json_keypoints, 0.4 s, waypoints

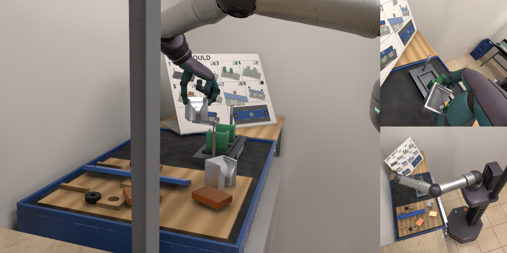R 588 -253 164, 9 -14 -99, -84 -54 0, 52, tips 16 13 124, 24 80 125, 6 80 125, -10 43 56, -22 42 51. Base. Camera 253 762 357, 32 -91 -25, -94 -34 3
{"arm": {"points": [577.4, -236.3, 282.5, 618.4, -233.3, 164.2, 557.9, -272.1, 164.1], "thumb": [15.6, 13.3, 124.2], "index": [24.3, 80.0, 125.3], "middle": [6.4, 80.3, 125.3], "ring": [-9.8, 42.6, 56.2], "little": [-21.9, 41.8, 51.1]}, "base": [0.0, 0.0, 0.000]}

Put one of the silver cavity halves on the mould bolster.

{"arm": {"points": [513.9, -326.8, 270.7, 542.7, -346.4, 152.4, 485.7, -348.8, 152.6], "thumb": [18.6, 47.1, 115.4], "index": [22.7, 62.6, 122.3], "middle": [5.9, 62.9, 121.0], "ring": [-9.9, 42.8, 55.9], "little": [-21.3, 41.0, 51.9]}}
